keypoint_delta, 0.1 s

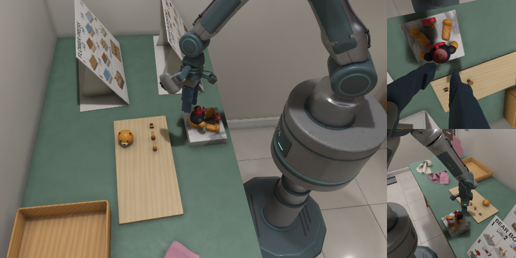R 23 831 786, -5 98 -17, -38 -18 -91, 34. Base. Camera 970, 4 77 64, 100 -5 0

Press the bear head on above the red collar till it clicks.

R446500486503500504484503514 B500500500
